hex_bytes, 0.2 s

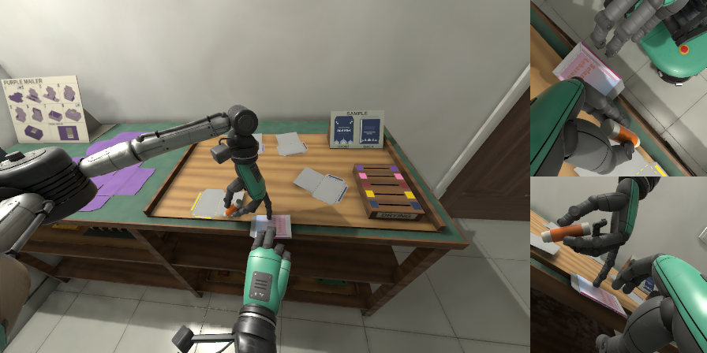R -26 415 204, 15 71 69, 14 -70 70, 59, tips 15 10 124, 24 82 125, 6 87 125, -10 40 66, -22 39 59. L -107 378 303, -63 78 -3, -74 -58 33, 12, tips 15 -31 124, 21 -59 127, 4 -58 126, -19 -140 103, -20 -37 55. Base. Head 18 29. Camera 1204, -5 67 74, 100 7 0

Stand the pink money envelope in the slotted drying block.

8977F28176BE7CE8519917FF8448018007A18008007A1801800800800800800800800800800800800800FFF800800800800800800800800800800800800800800800800800800800800
